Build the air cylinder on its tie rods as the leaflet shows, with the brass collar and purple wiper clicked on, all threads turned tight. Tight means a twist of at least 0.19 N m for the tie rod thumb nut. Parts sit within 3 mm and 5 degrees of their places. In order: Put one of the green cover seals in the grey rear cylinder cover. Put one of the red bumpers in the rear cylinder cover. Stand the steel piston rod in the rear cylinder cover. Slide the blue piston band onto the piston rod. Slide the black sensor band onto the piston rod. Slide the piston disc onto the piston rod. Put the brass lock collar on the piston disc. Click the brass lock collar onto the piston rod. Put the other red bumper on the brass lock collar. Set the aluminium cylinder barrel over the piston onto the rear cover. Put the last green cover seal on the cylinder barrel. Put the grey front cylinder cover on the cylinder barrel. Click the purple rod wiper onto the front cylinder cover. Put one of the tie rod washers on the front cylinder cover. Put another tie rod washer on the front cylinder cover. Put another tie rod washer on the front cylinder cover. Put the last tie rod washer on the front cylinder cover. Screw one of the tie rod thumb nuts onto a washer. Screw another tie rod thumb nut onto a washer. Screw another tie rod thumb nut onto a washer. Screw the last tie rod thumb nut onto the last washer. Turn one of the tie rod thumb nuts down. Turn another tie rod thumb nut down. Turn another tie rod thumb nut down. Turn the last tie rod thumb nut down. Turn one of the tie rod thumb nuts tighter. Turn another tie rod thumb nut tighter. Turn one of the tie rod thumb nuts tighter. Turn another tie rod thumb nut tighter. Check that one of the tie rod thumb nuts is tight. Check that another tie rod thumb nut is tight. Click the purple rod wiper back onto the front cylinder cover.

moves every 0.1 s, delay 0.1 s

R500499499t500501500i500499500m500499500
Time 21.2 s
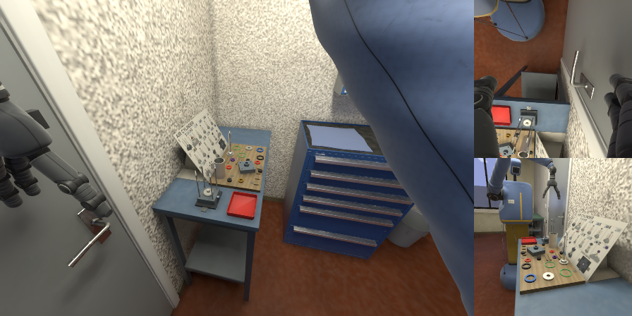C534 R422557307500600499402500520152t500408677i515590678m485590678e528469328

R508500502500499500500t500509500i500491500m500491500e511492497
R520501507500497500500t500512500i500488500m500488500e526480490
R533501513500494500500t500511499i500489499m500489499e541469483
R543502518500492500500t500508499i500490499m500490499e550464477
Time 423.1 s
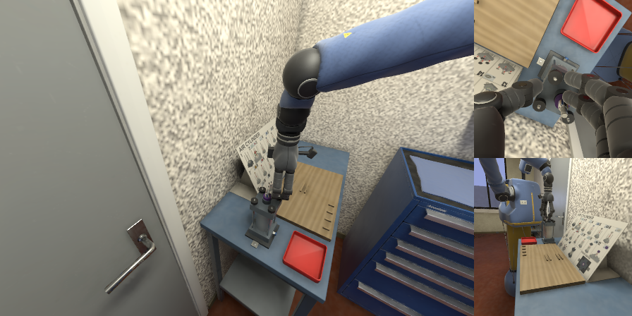C534 R538596356500600500489500401029t500474676i515525678m485525678e630471310

R461485490500476499500
R458507490499476500500
R464524492499476500500
R477528494500480500500e481510521
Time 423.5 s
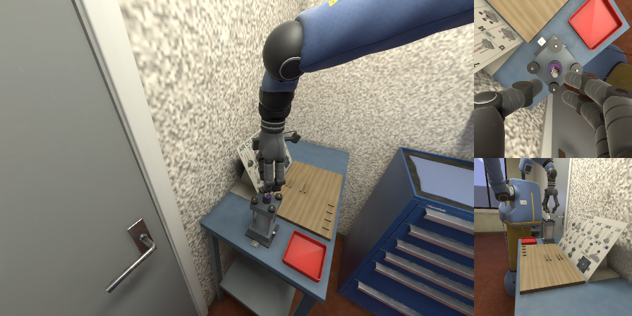C534 R523590353500600500528500404028t500474676i515525678m485524678e616465315

R488524495500486501500e490509514
R496513496500493501500e499507507
R499504498
hold
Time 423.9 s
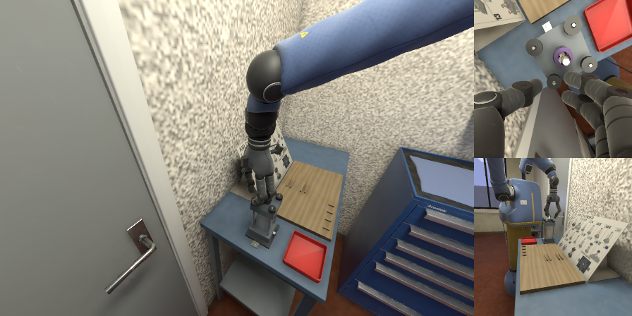C534 R519599351500600500544500410028t500474676i515525678m485524678e612466318

hold
hold
R498500499
hold
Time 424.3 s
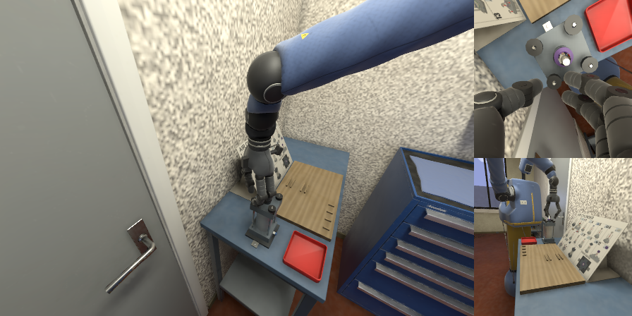C534 R518599352500600500544500410028t500474676i515525678m485524678e613467318

R499500500
hold
R499499499
hold
R498499499
R498504499500499500500
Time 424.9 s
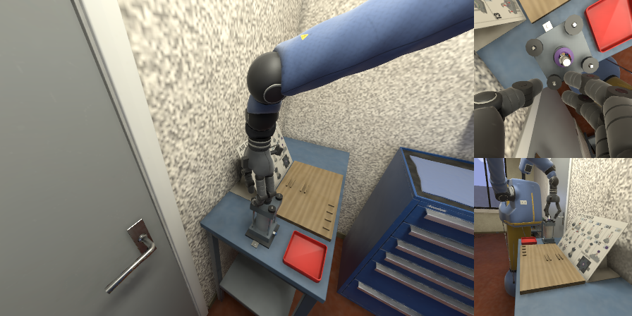C534 R518599352500600500544500410028t500474676i515525678m485524678e613467318

R498509499
R498512500
R499510500
R499506499
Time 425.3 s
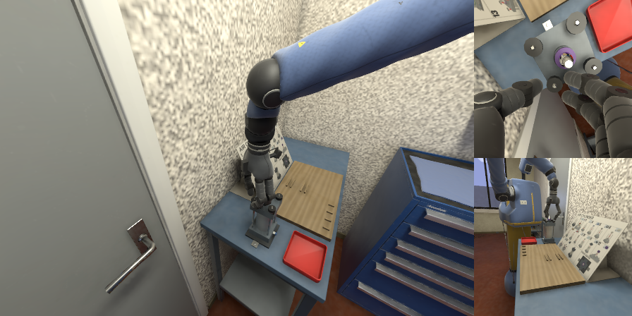C534 R518603352500600500545500410028t500474676i515525678m485524678e612470321

hold
hold
Rt500503500i500497500m500497500
Rt500504500i500495500m500496500
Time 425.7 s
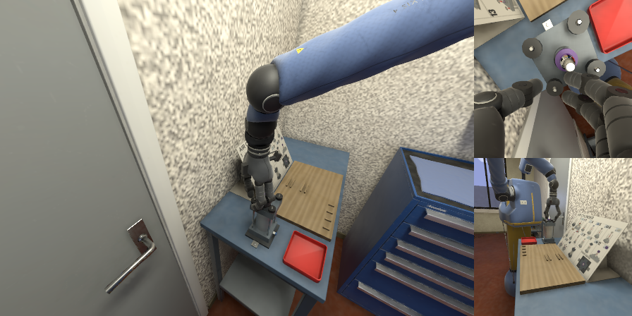C534 R518605352500600500545500411028t500474676i515525678m485524678e612470322

Rt500504500i500495500m500495500
Rt500504500i500495500m500495500
Rt500504500i500495500m500495500
Rt500504500i500495500m500495500
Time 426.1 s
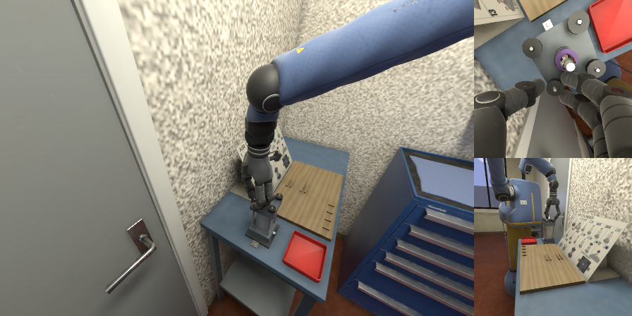C534 R518605352500600500545500410017t500479676i515519678m485519678e612470322

Rt500499500i500495500m500501500
Rt500504499i500497499m500496499
Rt500517493i500488495m500486495
Rt500525489i500482492m500480492
R498499499501502499500t500523489
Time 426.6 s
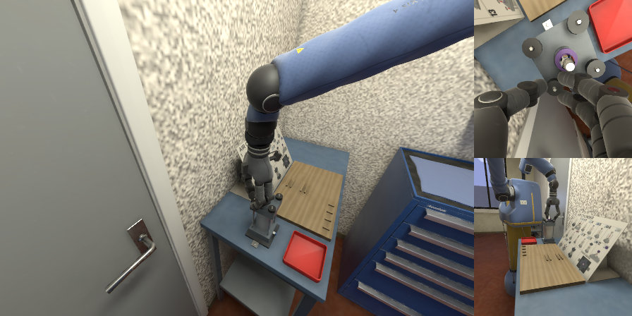C534 R518605352500600500545500410011t500482676i515515678m485517678e612470322

R498499499501513500500t500524488i500481491m500480491
R498498499500526500500t500527486i500479490m500478490e504505502
R498498500500534500500t500524489i500481492m500480492
R497498500500536500500t500527486i500480491m500478490
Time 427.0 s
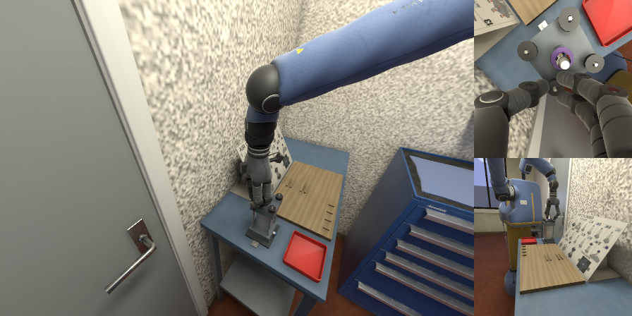C534 R518605352500600500527500404010t500483676i515514677m485516678e612471322

R497498500501536500500t500530484i500478490m500474488e505507504
R497498500501536501500t500531483m500471487
R496498500501537501500i500482491m500469486e505506503
R496498501500535500500i500485492m500468485e503505503
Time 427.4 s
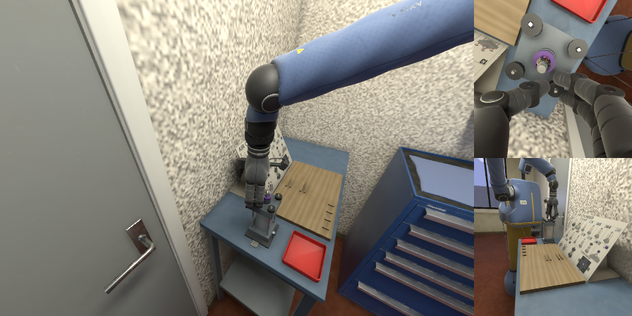C534 R519605352500600500470500405007t500484675i515508676m485519678e614474324

R495498501500523500500m500468485
R494497501500510500500i500484491m500471487
Ri500492496m500470487
hold
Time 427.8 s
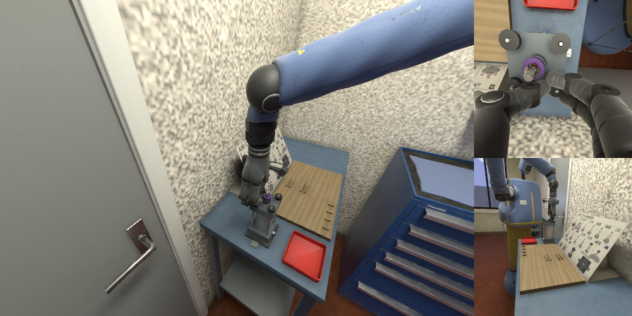C534 R519605352500600499445500416002t500485675i515500672m485519678e614475324

Rt500523488i500493496m500476490
Rt500509496i500497498m500490497
Rt500499500i500501500m500501500
Rt500498500i500502500m500502500
Rt500498500i500504501m500503500
Rt500497500i500506501m500503500
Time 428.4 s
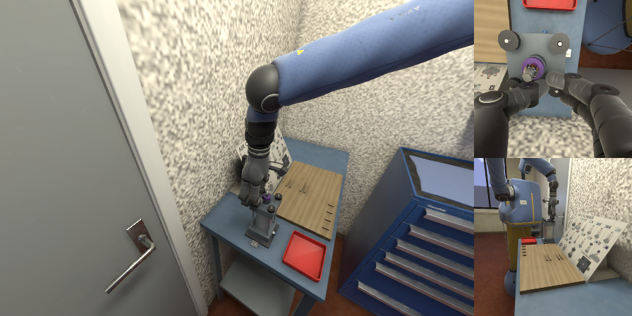C534 R519605352501600499445500416006t500482675i515499671m485522679e614475325

Rt500492500i500521504m500506499
Rt500492501i500528506m500504499
Rt500493501i500533507m500500499
Rt500498501i500535509
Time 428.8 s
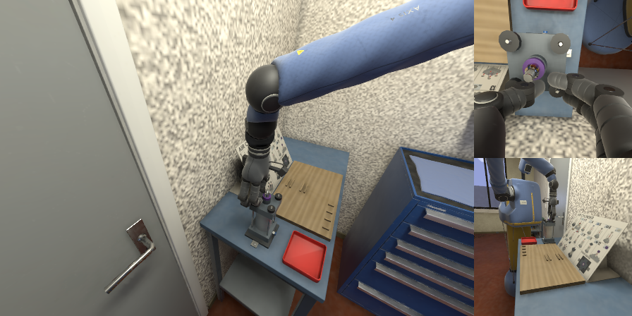C534 R519605352501600500445500417019t500475676i515505670m485526678e614475324

R493499499501499501500i500537509m500498500
R493499499501492501500i500539509
R494499499500483500500i500538509
R499498499500470500500i500498501e501496496
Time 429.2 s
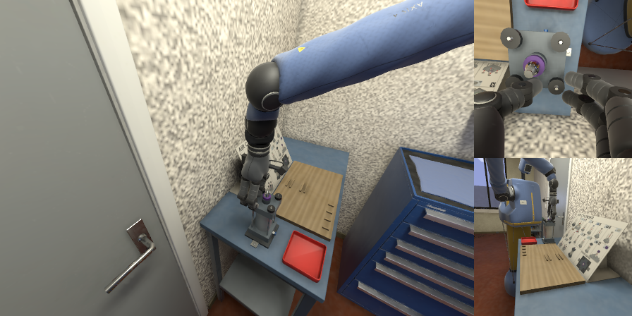C534 R518604352500600500449500414034t500474676i515535678m485525678e614474324

R500497499500458500500i500482499
R500498498500452500500i500480498e498493495
R498499498500451500500
R498500498500457500500i500495499e497494496
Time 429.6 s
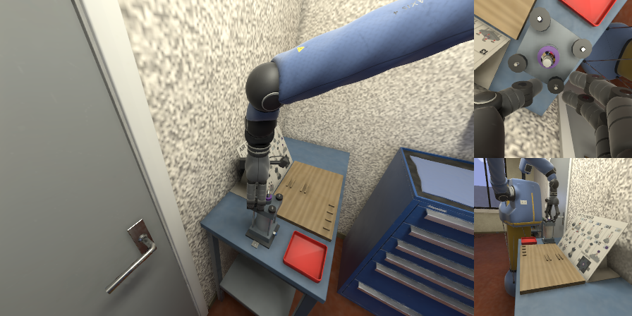C534 R518604352500600500512500401030t500474677i515528679m485524678e613471322

R498501499500473499500
R498502499500488500500
hold
Rt500505500i500495500m500496500
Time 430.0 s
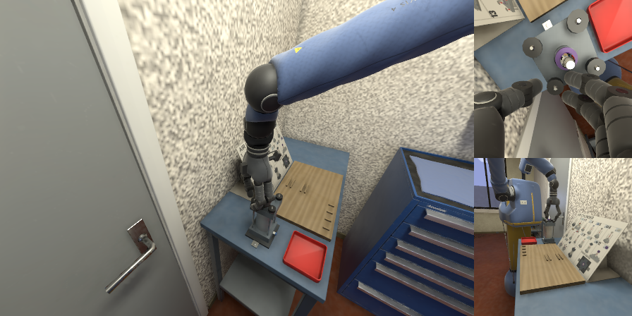C534 R518605352500600500545500411029t500474677i515525678m485524678e612470322

hold
Rt500505500i500495500m500496500
Rt500505500i500495500m500496500
Rt500505500i500495500m500496500
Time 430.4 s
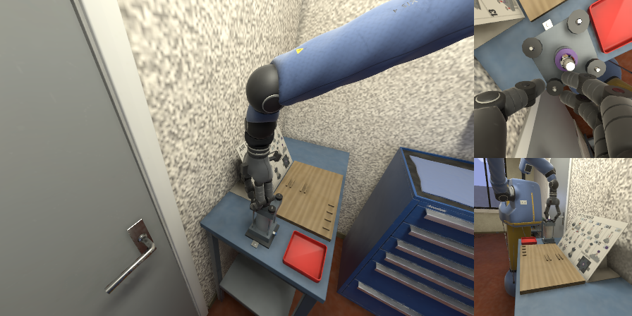C534 R518605352500600500544500410020t500478676i515521678m485521678e612470321

Rt500502500i500495500m500496500
Rt500503499i500497499m500498500
Rt500516493i500488495m500489496
Rt500528486i500479490m500480491
Rt500533482i500475488m500476489
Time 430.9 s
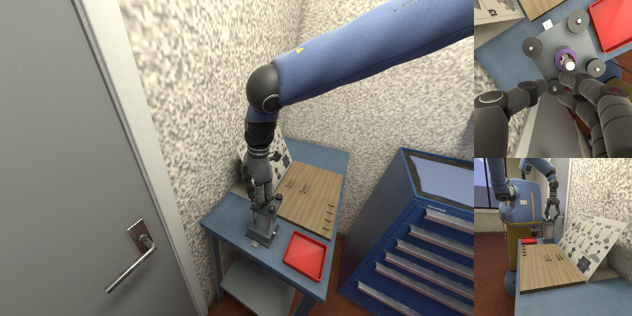C534 R518605352500600500544500410013t500482677i515517678m485517678e612470322

R499498499500505500500
R498498499500518500500i500475488
R498498499500530500500m500477489
R497498499501535500500e502506503
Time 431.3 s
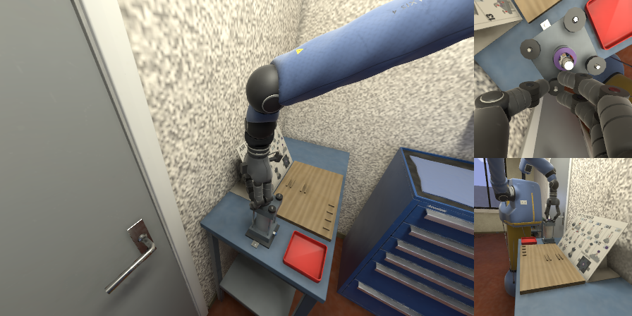C534 R518605352500600500528500404009t500484675i515515677m485516677e613472323

R497498499501536500500
R497498500500536500500i500478490m500475489
R497498500500537500500e504507504
R497498500500537500500
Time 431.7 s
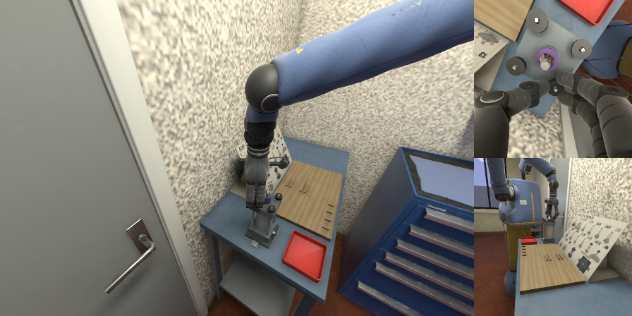C534 R518605352500600500484500401010t500484676i515513677m485518677e613473323

R495498501501532500500i500481491m500471487
R494498502501518500500i500485492m500470486
R494497502i500483491m500473488
hold
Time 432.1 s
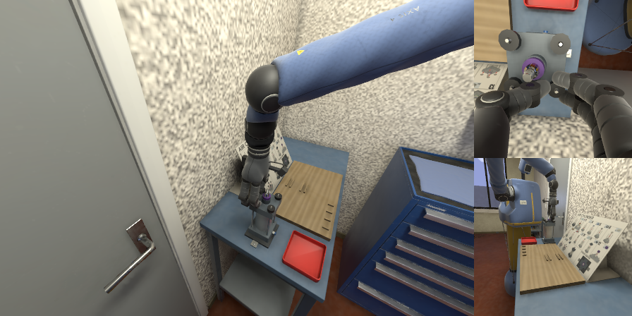C534 R519605352501600500445500416006t500485675i515508675m485519678e614476325

hold
Rt500518491i500490495m500483494
Rt500503499i500498499m500497499
Rt500499500i500501500m500501500
Rt500498500i500503500m500502500
Rt500497500i500504500m500503500
Rt500494500i500510501m500505500
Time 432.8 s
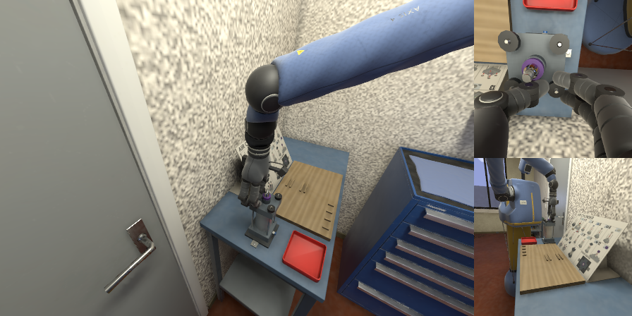C534 R519605352501600500445500416010t500483675i515509676m485522678e614475325

Rt500493501i500515502m500505500
Rt500493501i500518502
Rt500493501i500518502m500499500
Rt500498501i500514502
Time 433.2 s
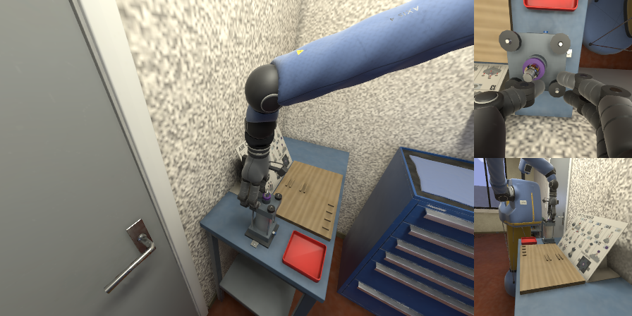C534 R518605352501600500445501416028t500475676i515523677m485527678e613475325

R499498499500497501500i500501501m500497500
R502497498500489501500i500495500e505497495
R502496497500478500500t500501500
R499496498500465499500
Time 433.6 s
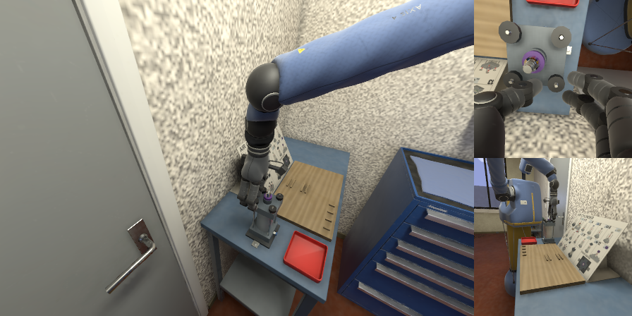C534 R518604352500600500455500411030t500474677i515527678m485525678e614474323

R497498498500455499500e496494497
R497499499500451499500i500499500
R497499498500451500500e497493495
R498501498500463500500
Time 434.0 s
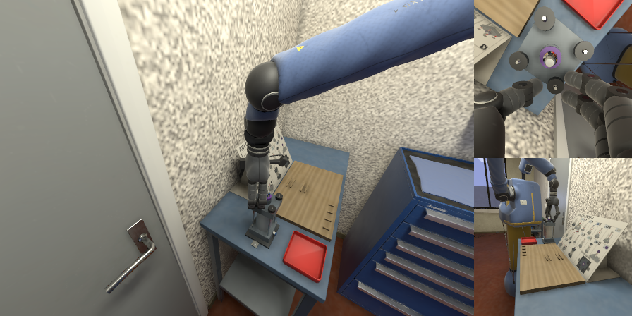C534 R518604352500600500509500400028t500474677i515525678m485524678e613471322

R499502498500480500500
R499502499500492500500
Rt500502500i500499500m500498500
Rt500506500i500495500m500495500
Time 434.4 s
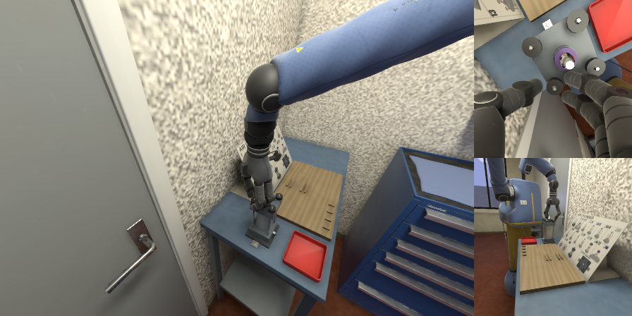C534 R518604352500600500544500410028t500474677i515525678m485524678e612470322

Rm500495500
Rt500506500i500495500m500495500
Rt500506500i500495500m500494500
Rt500501500i500495500m500494500
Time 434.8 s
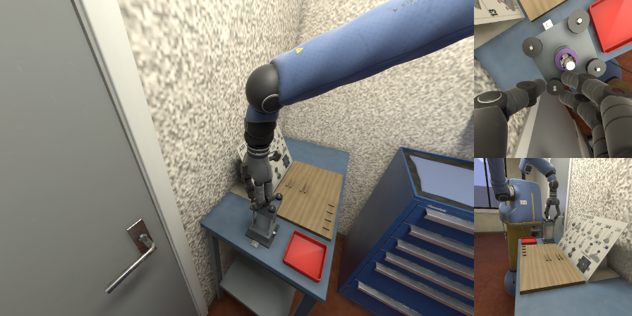C534 R518604352500600500545500410017t500480677i515520678m485519678e612470322

Rt500504499i500499500m500498499
Rt500517493i500490496m500488495
Rt500529485i500481491m500479490
Rt500535480i500475488m500474487
Rt500533482
